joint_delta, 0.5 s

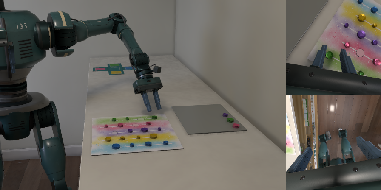R joints 113 28 -85 112 -65 96 -94, 347 -61 281, 0 0 -100, 0 -100 0, 110. L joints 81 119 -108 123 -107 31 10, 309 505 53, 57 1 -82, 1 -100 -1, 34. Torso joints 419. Base. Camera 1334 -53 510, -85 42 -33, 45 90 0

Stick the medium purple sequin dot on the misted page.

R499500499501499499500500 L547388507279495543646500 T501
